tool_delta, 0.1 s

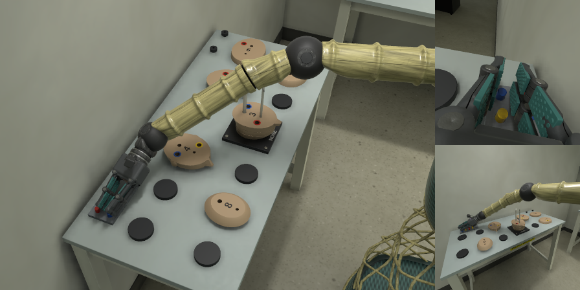R -297 1079 780, -50 38 -78, -84 0 54, 20. Base. Camera 1932, 0 73 68, 100 0 0

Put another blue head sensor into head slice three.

R493499503500500500500
